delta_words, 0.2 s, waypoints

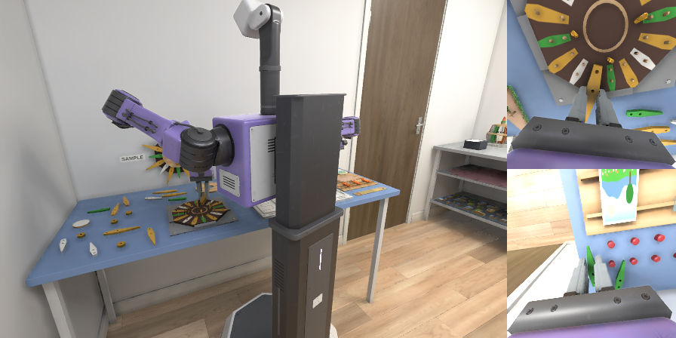R 504 409 1463, 0 100 0, -90 0 -43, 16. L -230 417 981, 0 100 0, -100 0 -1, 21. Base. Camera 455, -1 29 96, 100 2 0

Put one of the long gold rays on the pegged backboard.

R right 0 close 16 L down 7 tipaway 0 close 21
